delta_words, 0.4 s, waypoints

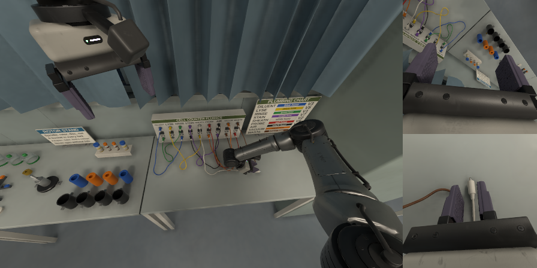R 290 673 363, 84 55 -1, -1 0 -100, 24. L -144 128 207, 0 100 0, -76 0 -65, 94. Base. Camera 726, 0 74 67, 100 0 0

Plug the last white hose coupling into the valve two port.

R right 23 down 29 near 1 tipright 3 L right 0 B500500500
